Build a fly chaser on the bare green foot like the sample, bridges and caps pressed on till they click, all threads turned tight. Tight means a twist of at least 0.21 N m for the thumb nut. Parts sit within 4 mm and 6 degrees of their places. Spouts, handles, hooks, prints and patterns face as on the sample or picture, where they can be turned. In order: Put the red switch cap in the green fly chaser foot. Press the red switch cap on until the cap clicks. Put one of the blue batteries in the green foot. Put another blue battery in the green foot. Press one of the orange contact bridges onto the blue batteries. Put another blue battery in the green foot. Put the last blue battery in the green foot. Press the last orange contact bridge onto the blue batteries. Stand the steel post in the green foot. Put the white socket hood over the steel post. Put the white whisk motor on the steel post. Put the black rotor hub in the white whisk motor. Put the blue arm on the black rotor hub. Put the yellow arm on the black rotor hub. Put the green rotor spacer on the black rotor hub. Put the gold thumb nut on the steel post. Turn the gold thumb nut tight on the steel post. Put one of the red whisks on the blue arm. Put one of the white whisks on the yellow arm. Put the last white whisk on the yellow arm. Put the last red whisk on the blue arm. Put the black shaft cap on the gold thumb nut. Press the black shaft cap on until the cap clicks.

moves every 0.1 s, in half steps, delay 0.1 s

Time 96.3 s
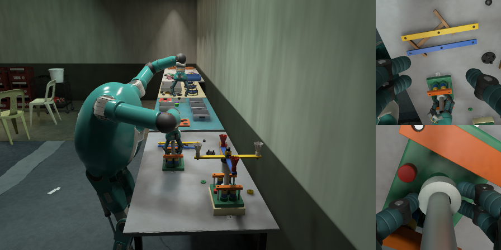C516 R483657633499600500584501554037t500473645i512527647m488527646e479588559 L490587727498598480599499483059t500539646i512463646m488462646e435552783

R500508500
hold
hold
Rt500507498i500494499m500495499 L499490504t500507500i500492500m500492500
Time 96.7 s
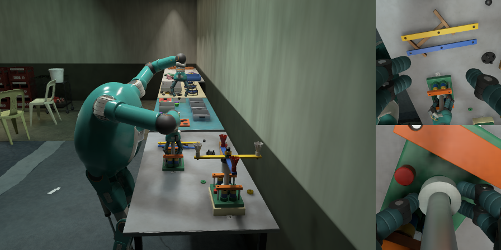C516 R483659633500600500584500554037t500473645i512527647m488527646e479589559 L489587727498598480599499483059t500539646i512463646m488462646e435552783

Rt500499500i500499500m500499500 L498486511500502500500
Rt500498500i500502500m500501500 L495520527504508499500
R500498500t500498500i500503500m500503500 L492562542508514499500t500503500m500497500
R500484502t500497500i500504500m500504500 L488586547510518498500
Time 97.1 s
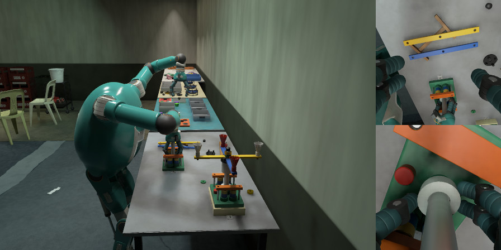C516 R483659633500600500584500554041t500470645i512528647m488528646e479589559 L489589732497598482598499479073t500545646i512455646m488455646e433552783

R504464499t500492500i500508500m500509500 L488592547512520498500
R517442483500494498500t500491500i500508500m500508500e494456481 L490594545512522498500
R532428464502486498500e485444464 L492594542512522498500e477512506
R535428449502478498500 L491594540511522496500
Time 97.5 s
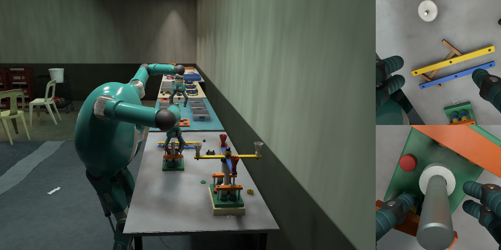C516 R486649630501600500582499557056t500463645i512536647m488536647e479584557 L487610742496600491593500464074t500546646i512455646m488455646e425554785

R529436438501468496500 L491596538511522496500
R520436431501464494500m500501500 L490594536511520496500
R511438429501464496500 L492586532509518496500
R501440427503462495500 L492566524506510497500
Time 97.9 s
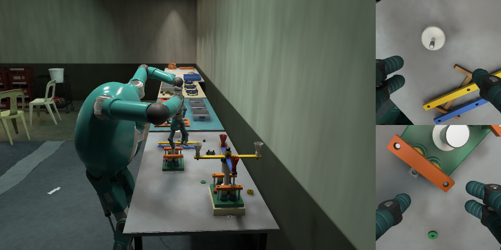C516 R491634616504600502567495574059t500461645i512537647m488537646e471574545 L485631750498600499587501450074t500546646i512455646m488455646e422556786

R492442426503462495500 L496544513502504498500
R485442428503464495500 L499522504
R479444429504464497500
R473444430504464497500
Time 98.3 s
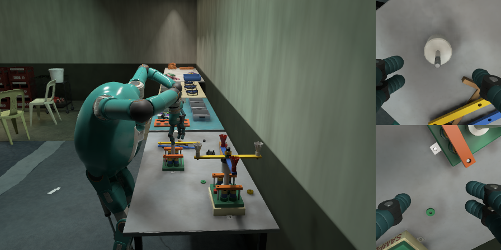C516 R489621600507600507543491590060t500461645i512537647m488538646e457566530 L484639753500600501585501447074t500546646i512455646m488455646e423555786

R471444430504462497500
R469444431504462497500
R465444433504464497500e404470463
R465444433506464497500e403468473
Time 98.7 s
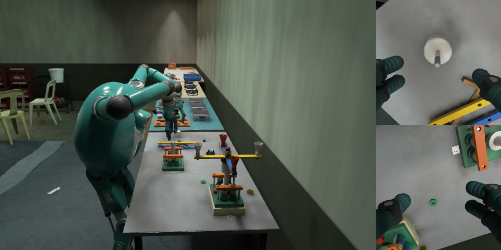C516 R482609585507599512517487598060t500461645i512537647m488538646e437561519 L484639753500600501585501447074t500546646i512455646m488455646e423555786

R465444433506462499500e407474481
R465444431506462499500e415478489
R466446429504464499500e422482494
R468448427504466499500e429482499
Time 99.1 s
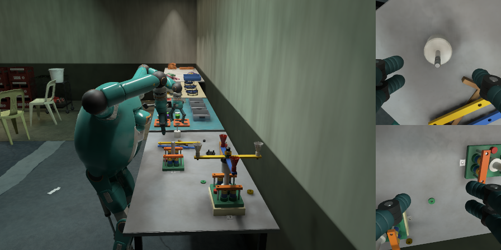C516 R474596570505598518489482598060t500461645i512537647m488538646e416555514 L484639753500600501585501448074t500546646i512455646m488455646e423556786

R470454426504470501500
R479472441502482500500
R489494461
R497502482
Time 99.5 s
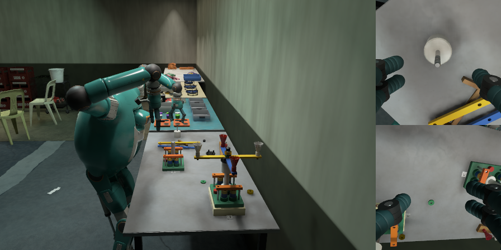C516 R469588556502598522472480594060t500461645i512537647m488538646e402551515 L484639753500600501585501448074t500546646i512455646m488455646e423555786

hold
hold
hold
R500500500 L500514500t500495500i500506500m500505500
L502530500
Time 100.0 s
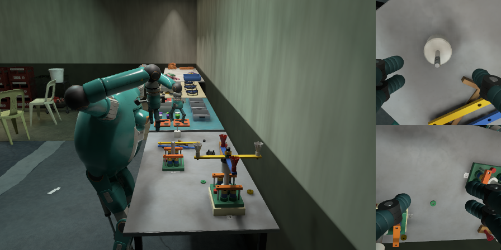C516 R468589555502598521472480594060t500461645i512537647m488538646e401551515 L484639753500600501585501448074t500546646i512455646m488455646e423555786

L500556500m500505500
L500576500t500495500i500505500m500505500
L498580498t500495500i500505500m500505500
L498570498t500495500i500505500m500505500
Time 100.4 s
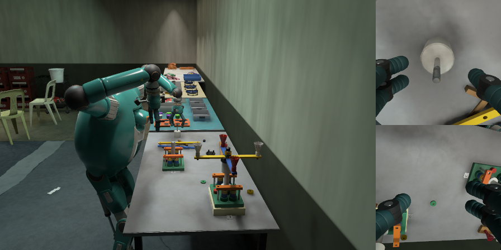C516 R468589555502598521472480594060t500461645i512537647m488538646e401551515 L485650753499600501585501448064t500541646i512461646m488460646e428556785

L498548500t500495500i500505500m500505500
L500528500500502500500t500495500i500505500m500505500
L500512500t500495500i500505500m500505500
Lt500495500i500505500m500505500
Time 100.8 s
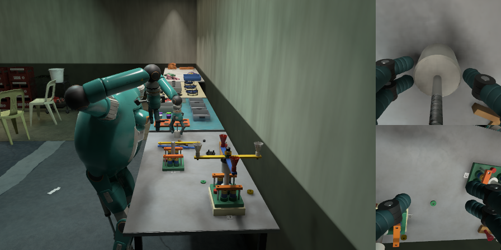C516 R468589555502598521472480594060t500461645i512537647m488538646e401551515 L484662753499600501585501447052t500535646i512466646m488466646e435558785

Lt500495500i500505500m500505500
L500500500t500495500i500505500m500505500
Lt500500499i500499500m500505500
Lt500499500i500501500m500501500
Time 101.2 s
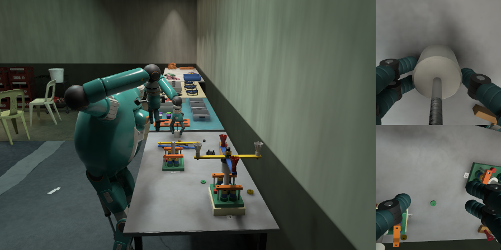C516 R468589555502598521472480594060t500461645i512537647m488538646e401551515 L484662753500600501585501447043t500531646i512470647m488471647e435558785

L500498500t500484496i500511498m500510498
L501484496t500469489i500522494m500520494
L502466487t500461481i500530489m500529489
L501452459500506500500t500463482
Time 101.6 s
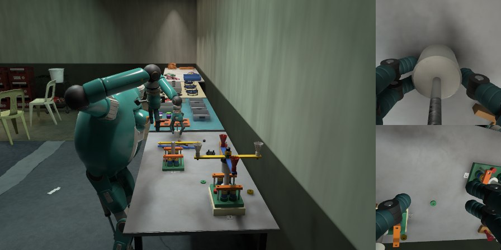C516 R468589555502598521472480594060t500461645i512537647m488538646e401551515 L485660752500600501585501447040t500528645i512470647m488472647e434558785

L499444431500512500500i500532488m500531488
L502444414500518500500
L507450405500522500500
L517458403500524500500
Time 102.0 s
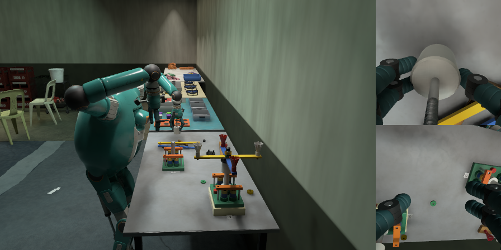C516 R468589555502598521472480594060t500461645i512537647m488538646e401551515 L485650740500600501580501440039t500527645i512470646m488472646e436557784

L525462404498524500500e584494468
L523464402498524502500e590490459
L516464399500524500500e591486451
L505468397500524500500e587488445
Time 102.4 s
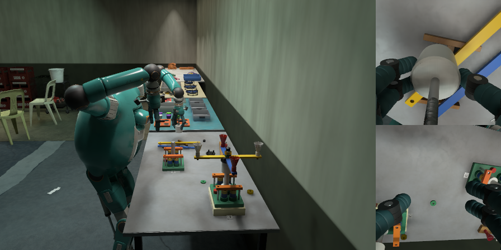C516 R468589555502598521472480594060t500461645i512537647m488538646e401551515 L489640716500600502566501425039t500527645i512470646m488472646e459556775

L499462398498524500500e580484436
L492466400498524502500e575482433
L486464401498524500500e568480426
L475464401498526500500e562478419
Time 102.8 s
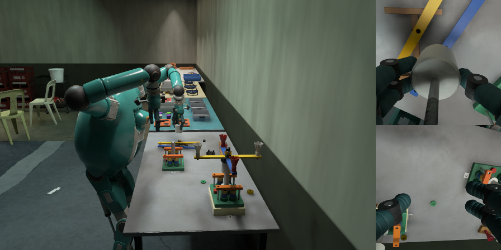C516 R468589555502598521472480594060t500461645i512537647m488538646e401551515 L489633696500600502553502415039t500527645i512470646m488472646e472553764

L470464404498526500500e555478414
L478464404500524500500e551476411
L492462402500524500500e544474406
L499464398498524500500
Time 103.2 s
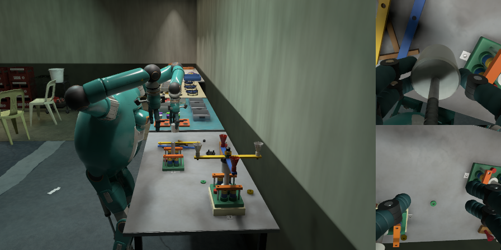C516 R468589555502598521472480594060t500461645i512537647m488538646e401551515 L483625675500600502536502407039t500527645i512470646m488472646e485547746

L499464398498524500500
L499470398500524500500
L499478396500524500500
L497498399498520500500e514500402
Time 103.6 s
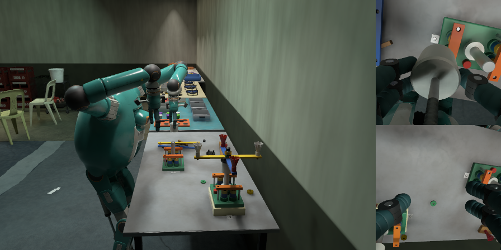C516 R468589555502598521472480594060t500461645i512537647m488538646e401551515 L483618652500600502518502402039t500527645i512470646m488472646e492544724

L498516411498514500500
L500528443500508500500
R500500500 L500532476
L501522494
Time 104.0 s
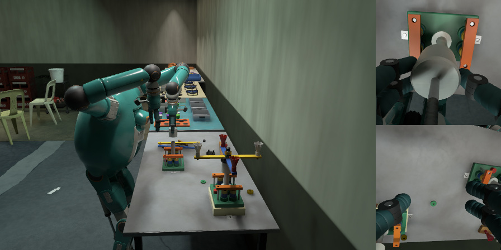C516 R468589555502598521472480594060t500461645i512537647m488538646e401551515 L482621633499600502506502400039t500527645i512470646m488472646e495547704

hold
hold
hold
L500508500502500498500
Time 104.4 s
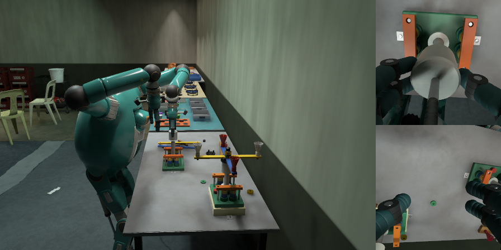C516 R468589555502598521472480594060t500461645i512537647m488538646e401551515 L482623633500600502506502400039t500527645i512470646m488472646e495547703

L500518498504502497500
L500526498
L500526500
L500516500
